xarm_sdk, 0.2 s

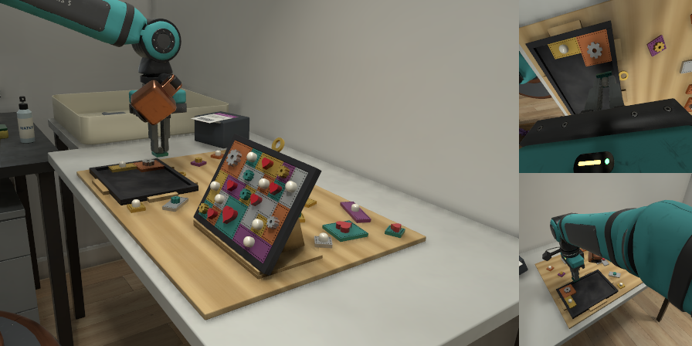R 527 -115 77, 0 -1 -100, 98 -19 0, 13. Camera -31 -959 354, 68 66 -32, 70 -71 3
arm.set_servo_cartesian([527.0, -115.3, 77.0, -179.9, 0.4, 79.1])
arm.set_gripper_position(97)

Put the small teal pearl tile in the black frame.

arm.set_servo_cartesian([530.8, -111.0, 60.9, -180.2, 0.1, 78.7])
arm.set_gripper_position(3)
